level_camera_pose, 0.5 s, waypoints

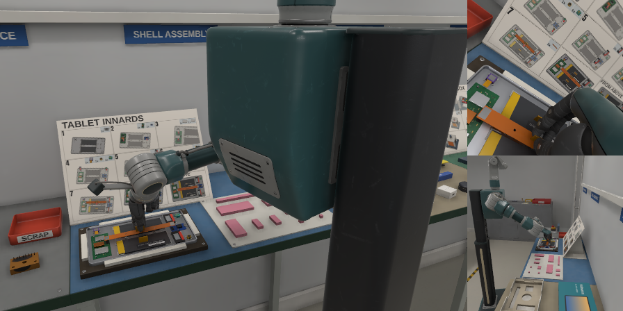R -237 487 801, -3 100 7, -32 -7 94, 0, tips 15 40 124, 24 52 126, 6 53 124, -10 43 55, -22 42 50. Base. Camera 530, 0 35 94, 100 0 0
R441622450497600507468493594000t500500500i500500500m500500500r500500500l500500500 B500500500

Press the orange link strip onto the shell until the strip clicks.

R441624451491599506464491593000t501511496i499496498m500495498
